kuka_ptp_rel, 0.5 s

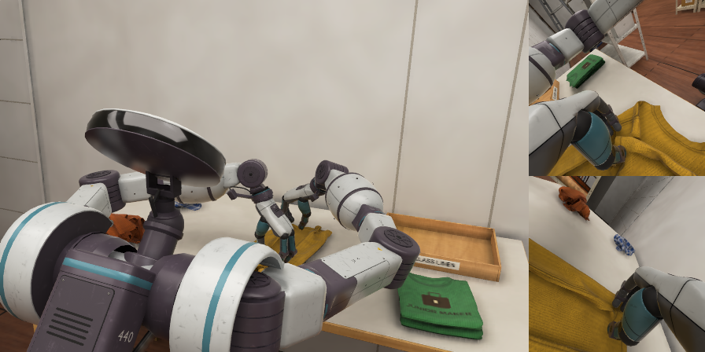R joints 119 23 -71 65 96 -60 -44, 970 13 839, 20 7 -98, 23 97 12, 30, tips 21 33 153, 30 83 155, 6 84 154. L joints 124 35 -79 106 101 -74 -26, 668 -21 848, 2 16 -99, 11 98 16, 30, tips 21 -33 153, 30 -83 155, 6 -84 154. Torso joints 234. Base. Camera -501 -500 1487, 88 38 -30, 40 -91 3

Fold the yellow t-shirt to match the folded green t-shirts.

R: PTP_REL {A1 2.66, A2 -0.55, A3 -3.12, A4 -1.25, A5 -2.27, A6 -4.18, A7 2.42}
R: GRIP(30.1)
L: PTP_REL {A1 -2.66, A2 1.34, A3 1.83, A4 1.36, A5 0.86, A6 6.37, A7 0.85}
L: GRIP(30.7)
SET_torso({t1 0.9})
